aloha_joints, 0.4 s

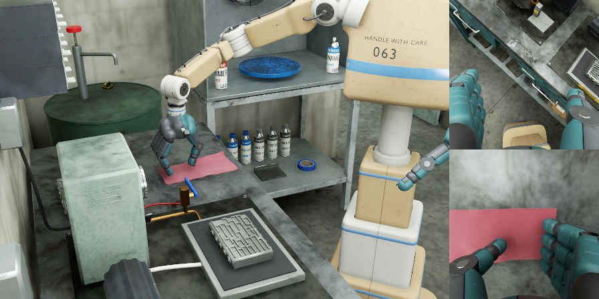R joints -10 67 81 68 -76 34, 319 -664 45, 2 -1 -100, 71 -71 2, 65, tips 0 -47 180, 43 44 183, 14 44 183, -14 44 183, -43 44 183. L joints 27 11 114 20 -103 108, 594 176 248, 53 -21 -82, -6 -98 21, 156, tips 0 97 180, 43 -93 183, 14 -93 183, -14 -93 183, -43 -93 183. Torso joints 677. Camera 1656 127 837, -82 -38 -44, -41 91 -2
[0.467, 0.186, 1.983, 0.355, -1.803, 1.881, 1.00, 0.000, 0.097, 0.180, 0.043, -0.093, 0.183, 0.014, -0.093, 0.183, -0.014, -0.093, 0.183, -0.043, -0.093, 0.183, -0.179, 1.166, 1.422, 1.187, -1.318, 0.594, 0.41, 0.000, -0.047, 0.180, 0.043, 0.044, 0.183, 0.014, 0.044, 0.183, -0.014, 0.044, 0.183, -0.043, 0.044, 0.183, 0.677]

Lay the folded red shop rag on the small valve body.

[0.467, 0.186, 1.985, 0.355, -1.804, 1.881, 1.00, 0.000, 0.097, 0.180, 0.043, -0.093, 0.183, 0.014, -0.093, 0.183, -0.014, -0.093, 0.183, -0.043, -0.093, 0.183, -0.160, 1.117, 1.399, 1.132, -1.314, 0.584, 0.43, 0.000, -0.048, 0.180, 0.043, 0.044, 0.184, 0.014, 0.044, 0.184, -0.014, 0.044, 0.184, -0.043, 0.044, 0.184, 0.677]
